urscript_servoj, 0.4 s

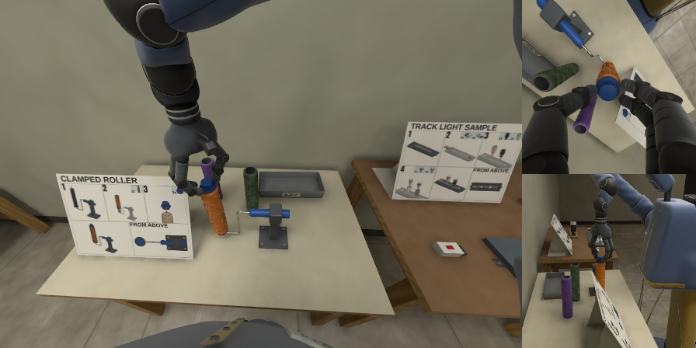R joints 131 1 -95 120 -64 32 74, 433 210 1050, -1 0 -100, -78 63 1, 37, tips 0 -31 176, 15 29 178, -15 29 178. Torso joints 567. Camera 136 11 1387, 71 11 -69, 16 -99 0
servoj([2.2786, 0.0158, -1.6604, 2.0973, -1.1084, 0.5646, 1.2957])
rq_move(193)
set_thumb([0.000, -0.031, 0.176])
set_index([0.015, 0.029, 0.178])
set_middle([-0.015, 0.029, 0.178])
set_torso([0.567])

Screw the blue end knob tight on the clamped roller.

servoj([2.3333, 0.0120, -1.7101, 2.1033, -1.0304, 0.5799, 0.5422])
rq_move(192)
set_middle([-0.015, 0.028, 0.177])
